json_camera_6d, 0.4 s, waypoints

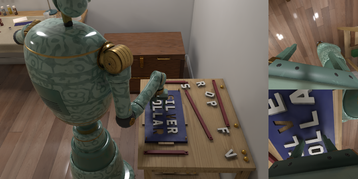R 136 100 1438, 5 75 65, -100 1 6, 62. L -411 -176 1735, 5 76 65, 84 32 -43, 110. Base. Camera 1055, -5 -76 -65
{"right": {"position": [0.136, 0.100, 1.438], "rotation": [-0.038, 0.657, -0.753, -0.998, 0.012, 0.061], "gripper": 0.062}, "left": {"position": [-0.411, -0.176, 1.735], "rotation": [0.537, -0.570, 0.622, 0.842, 0.322, -0.432], "gripper": 0.110}, "base": [0.000, 0.000, 0.000]}

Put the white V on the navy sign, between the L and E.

{"right": {"position": [0.175, 0.102, 1.387], "rotation": [-0.039, 0.659, -0.751, -0.998, 0.012, 0.063], "gripper": 0.066}, "left": {"position": [-0.411, -0.177, 1.735], "rotation": [0.537, -0.570, 0.622, 0.842, 0.322, -0.432], "gripper": 0.110}, "base": [0.000, 0.000, 0.001]}
